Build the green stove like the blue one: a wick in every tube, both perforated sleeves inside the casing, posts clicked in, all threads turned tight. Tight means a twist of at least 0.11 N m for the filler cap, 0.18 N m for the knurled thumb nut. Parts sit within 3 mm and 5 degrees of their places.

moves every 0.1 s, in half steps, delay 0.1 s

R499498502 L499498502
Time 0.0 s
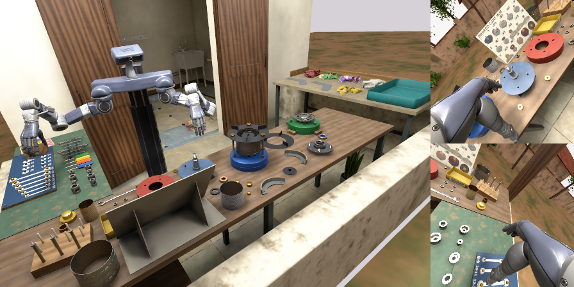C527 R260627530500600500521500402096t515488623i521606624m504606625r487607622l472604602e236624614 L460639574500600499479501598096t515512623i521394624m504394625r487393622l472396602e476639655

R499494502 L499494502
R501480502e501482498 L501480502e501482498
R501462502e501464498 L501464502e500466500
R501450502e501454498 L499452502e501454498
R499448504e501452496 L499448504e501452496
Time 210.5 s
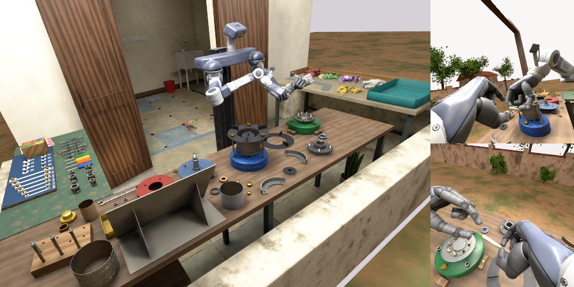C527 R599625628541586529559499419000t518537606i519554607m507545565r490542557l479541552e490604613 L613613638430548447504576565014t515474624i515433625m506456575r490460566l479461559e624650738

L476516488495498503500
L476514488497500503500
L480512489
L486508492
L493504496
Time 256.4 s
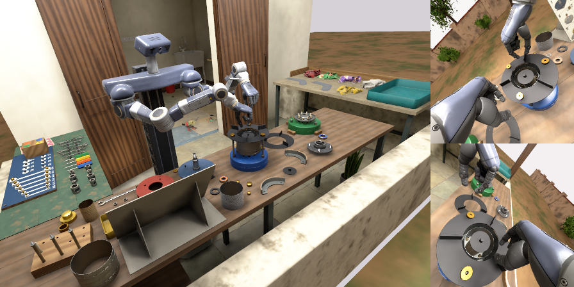C527 R528624545505600502595494531010t515529625i515565626m507543574r490540566l478539559e428597518 L539619591500600500452500588010t515471625i515436625m507457574r490460566l479461560e512622665

hold
hold
hold
R471498484500508500500
R441498466500516500500
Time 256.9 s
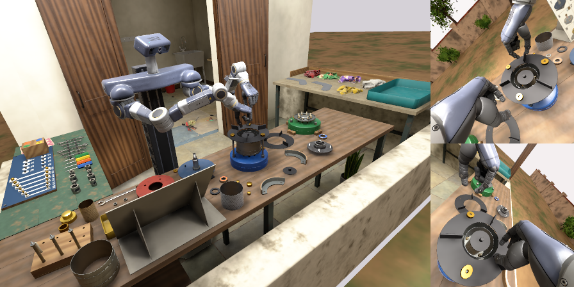C527 R525624544505600502596494529010t515529625i515565626m507543574r490540566l478539559e426598516 L539618591500600500452500588010t515471625i515436625m507457574r490460566l479461560e512622665

R418498449500524500500
R408500442502528501500e424514436
R404498439502528501500e418510441
R404500441501528502500e414508448 L498498501
R404500441501530502500e414508456
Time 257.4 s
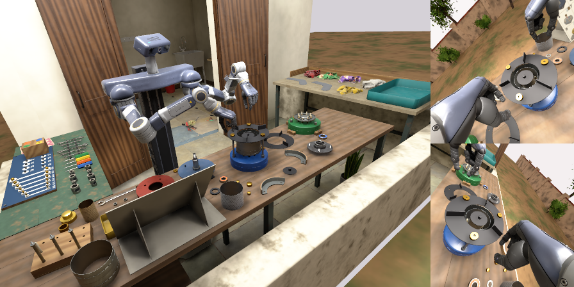C527 R502624528506600501600494504010t515529625i515565626m507543574r490540566l478539559e404602499 L539618590500600500452500588010t515471625i515436625m507457574r490460566l479461560e512622665

R404500439499530502500e418510466
R404498439499528502500e417508472
R404498439501528502500e415508477
R404498439501530502500e415510484
R404498441501530502500e414512489
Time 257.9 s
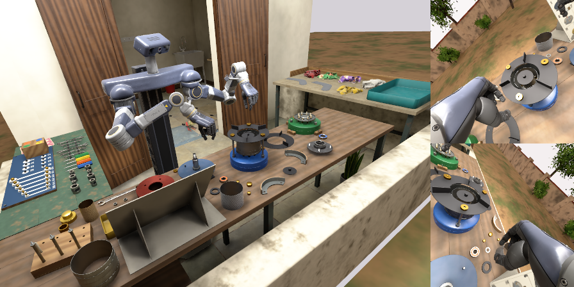C527 R476624512506600500597495476010t515529625i515565626m507543574r490540566l478539559e380605491 L539618590500600500452500588010t515471625i515436625m507457574r490460566l479461560e512622665

R404500441499528502500e412510495
R404500439499528502500e415508500
R404498439501528502500e414508506
R406498440502528501500e416510513
R406498442500528500500e421510518
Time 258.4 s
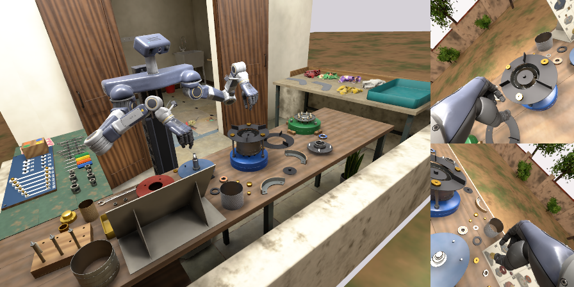C527 R451624495505600500587496451010t515529625i515565626m507543574r490540566l478539559e356608492 L539618590500600500452500588010t515471625i515436625m507457574r490460566l479461560e512622665

R404500441501530502500e420512522
R404500439501530502500e427510526
R406500440499528502500e432510530
R406500442499528502500e435510532
R406498442499530502500e439508533
